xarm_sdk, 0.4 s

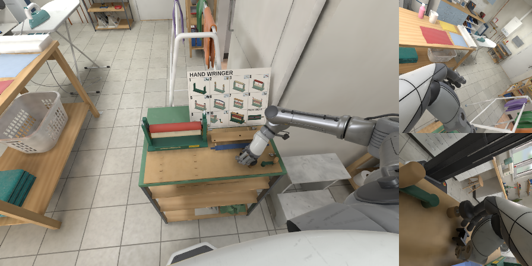R 479 -348 31, 34 36 -87, -74 68 -1, 41, tips 14 23 134, 25 80 135, 6 79 135, -11 79 131. L 590 238 644, 61 -69 -39, -58 -72 37, 104, tips 9 10 133, 25 -112 135, 6 -113 135, -11 -113 131. Base. Head -17 52. Camera 127 -22 755, 59 -18 -79, -29 -96 0
right.set_servo_cartesian([478.9, -348.0, 30.6, -179.7, 29.6, -132.4])
right.set_gripper_position(333)
right.move_thumb(14.0, 22.7, 133.8)
right.move_index(24.9, 79.9, 135.4)
right.move_middle(6.4, 79.2, 134.9)
right.move_ring(-11.3, 79.0, 131.4)
left.set_servo_cartesian([590.3, 238.2, 643.9, 136.6, -57.4, -0.4])
left.set_gripper_position(850)
left.move_thumb(8.8, 9.9, 133.1)
left.move_index(24.9, -112.5, 134.8)
left.move_middle(6.5, -112.5, 135.3)
left.move_ring(-11.4, -113.3, 131.3)
base.move(0.0, 0.0, 0.0)
head.move(-17.1, 51.7)

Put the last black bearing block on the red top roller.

right.set_servo_cartesian([479.1, -348.1, 30.0, -179.6, 29.8, -132.3])
right.set_gripper_position(224)
right.move_thumb(15.4, 36.1, 131.8)
right.move_index(24.4, 73.0, 134.4)
right.move_middle(6.4, 74.2, 134.5)
right.move_ring(-11.3, 73.0, 131.4)
left.set_servo_cartesian([590.6, 237.9, 643.8, 136.7, -57.4, -0.4])
